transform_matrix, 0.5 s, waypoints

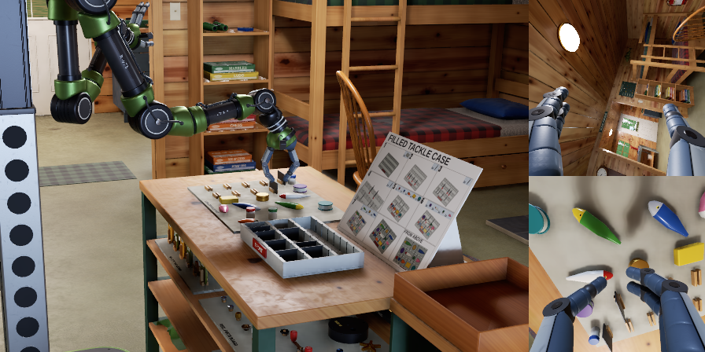R 630 -161 83, -6 1 -100, -97 23 6, 27, tips 0 -23 145, 12 21 147, -12 21 147. L 411 587 478, 64 71 29, 19 22 -96, 126, tips 0 75 145, 12 -74 147, -12 -74 147. Base. Camera -250 -2331 718, 35 90 -26, 93 -36 1
right matrix: -0.234 -0.970 -0.059 0.630 -0.972 0.234 0.006 -0.161 0.008 0.059 -0.998 0.083; gripper: 0.027; thumb: 0.000 -0.023 0.145; index: 0.012 0.021 0.147; middle: -0.012 0.021 0.147
left matrix: 0.743 0.194 0.641 0.411 -0.669 0.218 0.710 0.587 -0.002 -0.956 0.292 0.478; gripper: 0.126; thumb: 0.000 0.075 0.145; index: 0.012 -0.074 0.147; middle: -0.012 -0.074 0.147
base: 0.000 0.000 0.000

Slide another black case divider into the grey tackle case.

right matrix: 0.022 -0.998 -0.054 0.649 -1.000 -0.022 -0.004 -0.070 0.002 0.054 -0.999 0.070
left matrix: 0.743 0.194 0.641 0.411 -0.670 0.218 0.710 0.588 -0.002 -0.957 0.291 0.478
